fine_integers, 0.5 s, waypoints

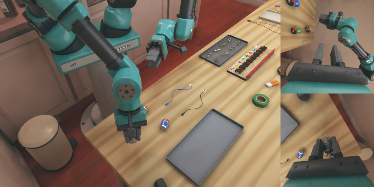R 728 -105 847, 26 -14 -95, -22 -97 8, 27. L 527 96 940, 62 -76 -20, 2 -23 97, 24. Camera 1091 -230 1445, -63 29 -72, 48 88 -6
72823,-10491,84687,29792,-3212,4235,2666,52735,9570,94011,17398,4894,5839,2394

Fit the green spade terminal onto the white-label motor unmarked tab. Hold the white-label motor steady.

75266,-8111,77601,29541,-3668,4212,54,52745,9571,93964,17444,4885,5931,2394
